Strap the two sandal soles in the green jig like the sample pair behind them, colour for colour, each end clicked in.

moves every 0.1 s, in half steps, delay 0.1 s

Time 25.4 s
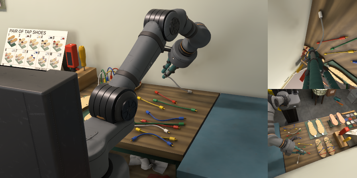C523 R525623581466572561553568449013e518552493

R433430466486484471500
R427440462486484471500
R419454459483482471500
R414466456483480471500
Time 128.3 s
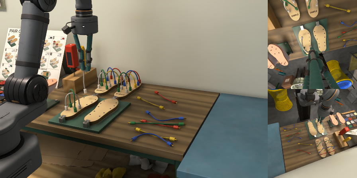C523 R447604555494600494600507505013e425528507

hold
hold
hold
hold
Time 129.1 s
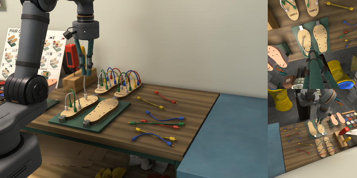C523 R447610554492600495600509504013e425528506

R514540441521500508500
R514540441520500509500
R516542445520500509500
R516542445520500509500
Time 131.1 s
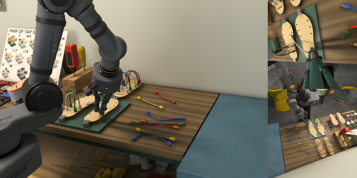C523 R460636524474589538597524510013e445525479

R500512500504500505500
R500510500
R497512500
R499514502
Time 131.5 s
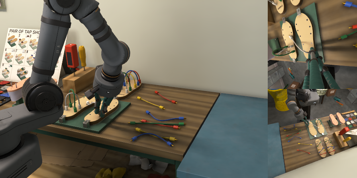C523 R460638524471587540596527511013e449526479

R499522502
R498526503
R498530503
R497532505
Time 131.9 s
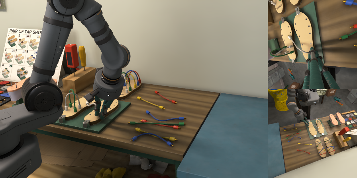C523 R460640524471586541596527511013e451527480

R497530505
hold
hold
hold
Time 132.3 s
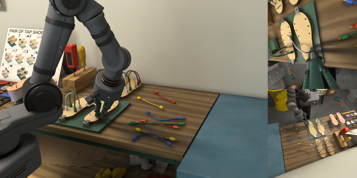C523 R460641524471586542596527511013e453527480

R497516505
R498506503
R498502503
R498498503
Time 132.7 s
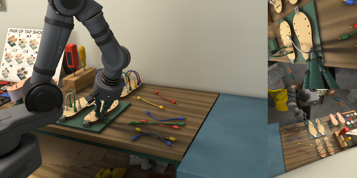C523 R460641524471587540596527511012e452527480

hold
R499498502
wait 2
R499498502502500501510
R499498502502500501508
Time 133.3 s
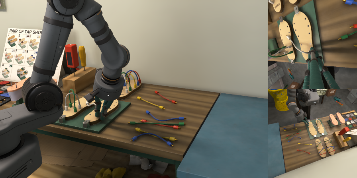C523 R460641524472587539596526511012e451527480

hold
hold
R499492502499504502500
R499478502498512506500
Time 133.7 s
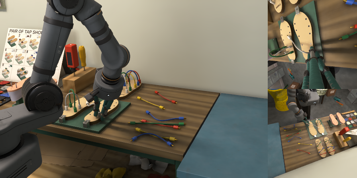C523 R460640524471587540596527511021e451527480

R495470507495528514508
R492472511495548525500
R489478516494560533513
R489478516492564536500
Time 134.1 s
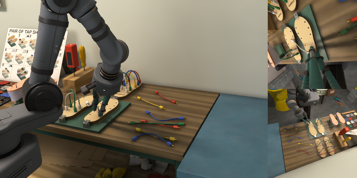C523 R459635526471585543593536490025e447525478

R489478516491564540503
R487478515492564543500
R489478516492562543500
R489478516492560543500
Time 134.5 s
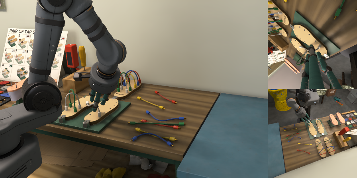C523 R456630529470580553563558448036e444524477

R489478516491560545500
R489478516491558548500
R489478516490558549500
R489478516490556549500
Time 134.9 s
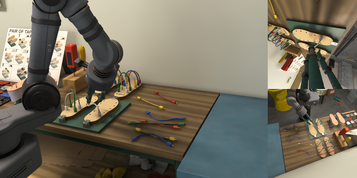C523 R454625533470574561512566426036e441524476

R487480518492554550500e489500509
R489484516492554553500e489504519
R489490516491552555500e494508523
R490498515490550556500e501510520
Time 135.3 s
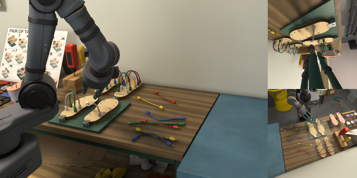C523 R451621536471567568457555428036e439524478

R491508513490548556500e510516517
R491516513490548556500e517522514
R492524511489546558500e522528510
R493532510491544559500e528538505
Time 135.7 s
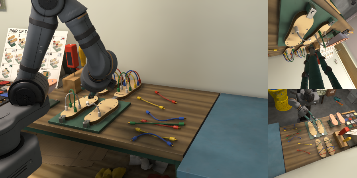C523 R449622539470559575416522450036e441527482

R495538511489542561500e529544503
R493542510489540561500e532548500
R494538508491534552500
R497528505493526539500
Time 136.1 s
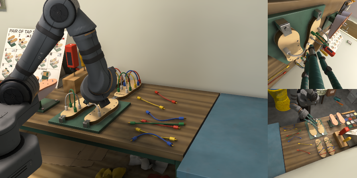C523 R447630542470551581405477479036e448537482

R498518503495516525500
hold
hold
hold
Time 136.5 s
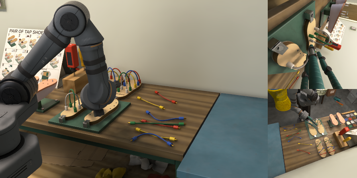C523 R446634543470547583410457492036e453542482

hold
hold
R492506521497506500495e479502517
R486512541496510502489e466506532
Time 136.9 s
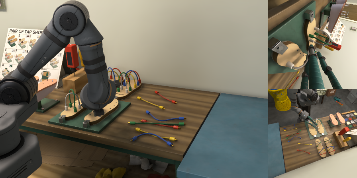C523 R447634543471548583410457493036e453541482

R480518547497508500500
R484518540498506499490
R494516523
R497514508
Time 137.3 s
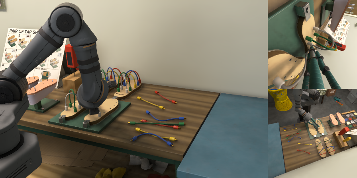C523 R443638552475549583410456499022e448543488

hold
R500504500500500500479
R502504501
hold
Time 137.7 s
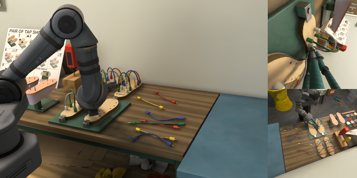C523 R443639552475549583410456499016e449545489

hold
hold
hold
hold
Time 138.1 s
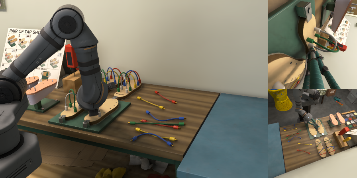C523 R443639552475549583410456499014e449545489

hold
R504490498492500494500
R505480493482498490500
R501476491469496486500
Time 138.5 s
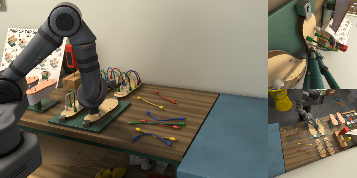C523 R443639552476551582410457500014e447543490

R502478490455494481500
R504482491450492477500
R505484489450492477500
R509488487449494479500
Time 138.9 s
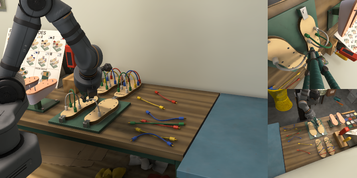C523 R444634550482579558404473506014e426529494

R510494485449494479500
R510498485449492479500
R510500485448492481500
R509502484445492481500
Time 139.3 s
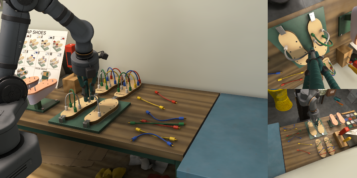C523 R446632547494597524401492506014e414525498

R509504484445492481500
R510506482445492484500
R508506481445494484500
R508506481444492486500
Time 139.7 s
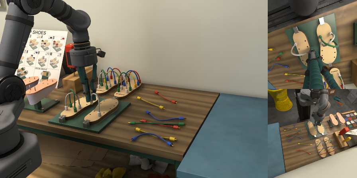C523 R448632544506599484400506500014e413530511

R507506486449492486500
R506512487461494490500
R502516490476498496500
R500512493488500499500
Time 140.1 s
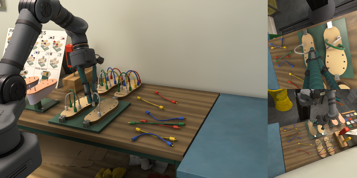C523 R450634542516588456401514492014e415540527

hold
hold
hold
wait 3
R500506500
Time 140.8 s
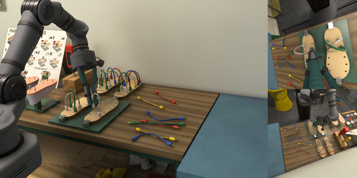C523 R450635541516586452401514491014e415542530

R500510500498500499500
R500512500
R500512500
R501512498
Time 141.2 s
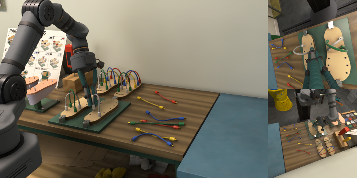C523 R450637541517585451401514491014e416543531

R501516498
R501524498
R502532497
R501530496
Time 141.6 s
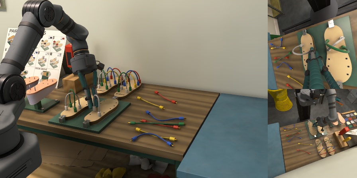C523 R450639541518585451402515491013e416544531

R501530496
R502532494
hold
hold
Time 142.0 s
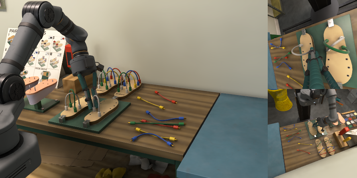C523 R450640541519585450402516490014e415546533

hold
R502516494
R501506496
R501502496
R501500496
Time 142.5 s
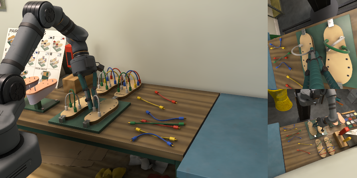C523 R450640541518585451402515491013e416545532

R501498496
hold
hold
R501498496498500499510
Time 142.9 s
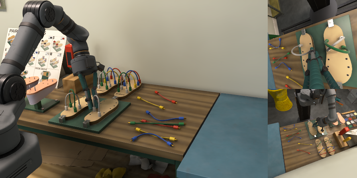C523 R450640541517586451401514491013e416545532

R501498496498500499507
hold
R500500497499500502500
R501488498501498506500
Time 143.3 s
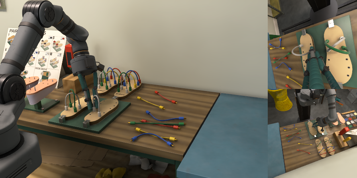C523 R450640541518585451402515491020e416545531

R503466500503496509500
R511438495510492521507
R518416491517486541500
R526410487524480553511
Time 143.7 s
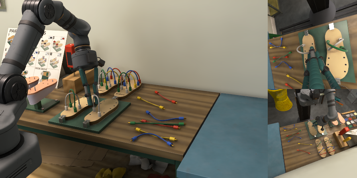C523 R451633540512588454401507487021e418540527

R531418487527476555500
R531440487530476555503
R534470487533476554500
R540504484534478553500
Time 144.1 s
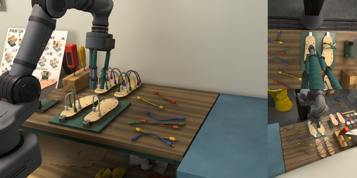C523 R457616538482594472409473469035e433534514

R546536483536478550500
R549564483540478547500
R550582481543480547500
R554586479544482545500
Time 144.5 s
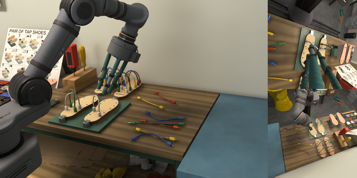C523 R466622534450586491430454445035e457541507

R558584477546484542500
R555568477542488534500
R550540481533492526500
R535518488521496515500
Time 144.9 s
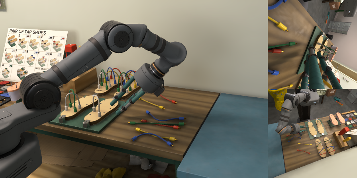C523 R478638529426566508453456423035e484563500

R516506494510498507500
hold
hold
hold
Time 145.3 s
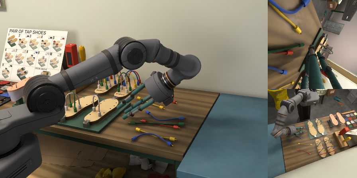C523 R482641528420559512458461418035e492573496

B500495500
B500482500
B500467500
R508502496 B500458500
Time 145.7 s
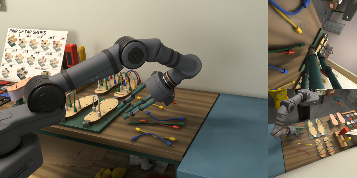C523 R483641527421560512458461418035e494573495

B499459500
B499470500
B500486500
hold
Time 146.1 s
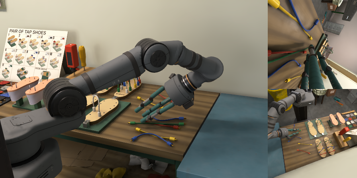C523 R500641519421559513458461418035e509573487

hold
hold
hold
hold
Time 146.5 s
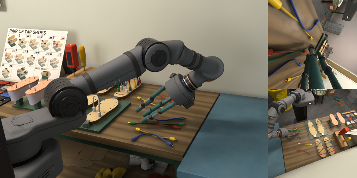C523 R500641519421560512458461418035e509573487

hold
hold
hold
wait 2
R482510505499494502496
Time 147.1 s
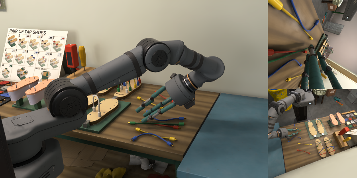C523 R500641519421560512458461418035e509573487

R464518506499488502490
R457522509499488502500
R464522506499492502491
R479520502
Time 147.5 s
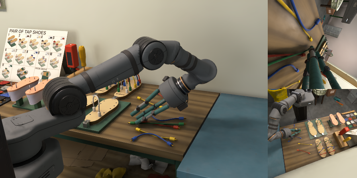C523 R493644520419559507464460416024e507573491

R493516500500498500500
R500508500
hold
R500506500498500499490
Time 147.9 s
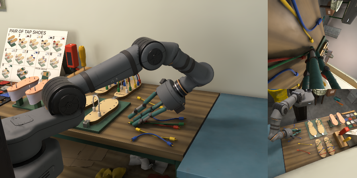C523 R491646520419558506465460415022e506573493

R500506500501498498490
R500506500501498498480
hold
hold
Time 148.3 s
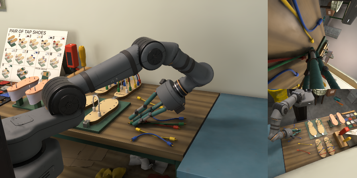C523 R491647520419559505465460415015e506573493

R500504503500500500500
hold
hold
hold
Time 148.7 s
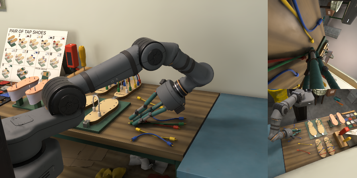C523 R491647520419558505465459415014e506574493

hold
R498482503505496496500
R495458507512492494500
R489430509527478485500
R482416512544464479500
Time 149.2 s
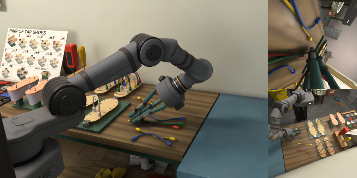C523 R491643521420560505467464413014e504569493

R477410516550456474500
R476408517550454474500
R477410518547450474500
R475414519544448475500
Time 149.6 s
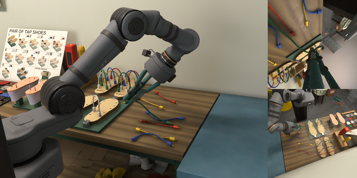C523 R487624524432573507492502400014e491547491

R470422523541448473500
R466430528538448473500
R460440533538444473500
R455450540535442474500
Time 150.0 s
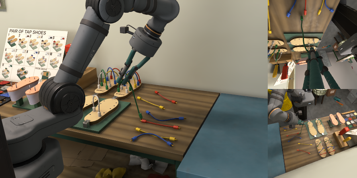C523 R481607529446584508533530410014e475534488

R450460543531442473500
R445468547529440472500
R440480551528440471500
R435488555527440472500
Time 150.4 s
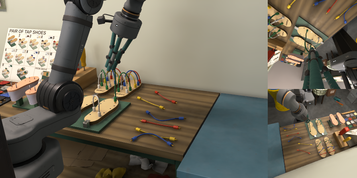C523 R470597539461592508574537444014e461528487

R432492560522438472500
R431496561521438470500
R429500560516438470500
R431500557513440470500
